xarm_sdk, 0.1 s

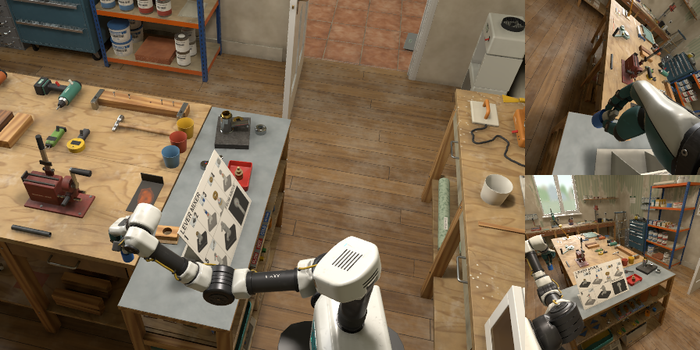R 630 -323 329, 0 0 -100, 84 -54 0, 15, tips 15 31 124, 24 61 125, 6 60 125, -10 42 56, -22 42 51. Base. Camera 252 602 1607, -3 -70 -72, -100 1 2
arm.set_servo_cartesian([629.5, -323.1, 328.7, -179.8, 0.2, 57.5])
arm.set_gripper_position(130)
arm.move_thumb(15.5, 30.6, 123.9)
arm.move_index(23.6, 60.8, 125.3)
arm.move_middle(6.1, 59.7, 125.0)
arm.move_ring(-10.0, 42.4, 56.1)
arm.move_little(-21.8, 41.5, 50.9)
base.move(0.0, 0.0, 0.0)

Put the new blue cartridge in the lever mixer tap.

arm.set_servo_cartesian([627.2, -325.5, 329.5, -179.8, 0.0, 57.5])
arm.set_gripper_position(2)
arm.move_thumb(16.2, 41.6, 120.9)
arm.move_index(22.3, 53.3, 122.8)
arm.move_middle(5.8, 56.9, 123.3)
arm.move_ring(-10.3, 41.8, 56.2)
arm.move_little(-21.2, 41.0, 51.3)
base.move(-2.3, -11.0, 0.0)
